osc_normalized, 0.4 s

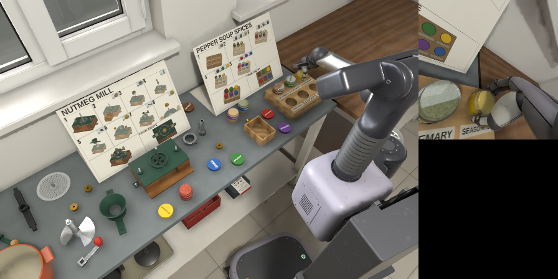R 661 -392 69, 0 -1 -100, 91 -42 0, 41, tips 12 12 104, 20 65 105, 5 65 105, -8 36 46. Base. Camera -172 446 1019, 55 -25 -79, -41 -91 0

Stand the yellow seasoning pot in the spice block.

[-0.001, -0.003, 0.006, 0.000, 0.000, 0.000, -0.02, -0.021, -0.189, 0.050, 0.012, 0.115, 0.018, -0.001, 0.088, 0.025, 0.000, 0.000, 0.000, 0.000, 0.000, 0.000]
